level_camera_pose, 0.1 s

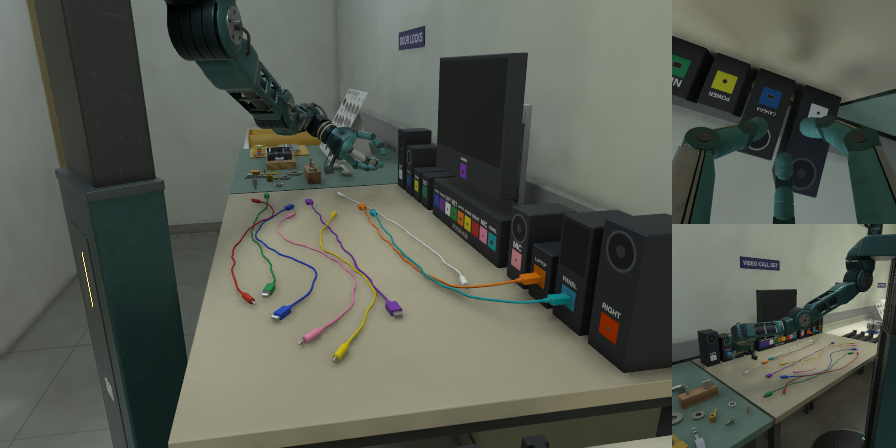R 113 261 1409, 86 50 11, -4 -15 99, 38, tips 0 -27 153, 23 14 153, -23 14 153. Base. Camera 1210, -1 30 95, 100 3 0
R528565602586550511496485599038t500500500i500500500m500500500 B500500500

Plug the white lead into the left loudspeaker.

R528567602585551509507473596038
